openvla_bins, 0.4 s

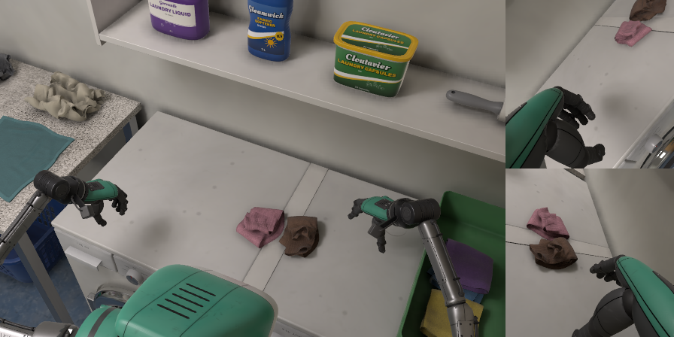R 287 157 1301, -2 66 75, -50 -66 57, 96, tips 15 -12 123, 21 106 124, 4 106 125, -13 107 122, -27 101 104. L -366 123 1345, 0 68 73, -70 52 -49, 38, tips 15 -20 125, 21 -73 125, 4 -73 125, -13 -73 122, -27 -75 110. Base. Camera 2066, 0 -69 -72

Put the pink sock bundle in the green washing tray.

82 117 149 127 94 92 255 128 128 128 128 128 128 128 128 128 128 128 128 128 128 128 128 128 128 128 128 128 100 128 128 128 128 128 128 128 128 128 128 128 128 128 128 128 128 128 128
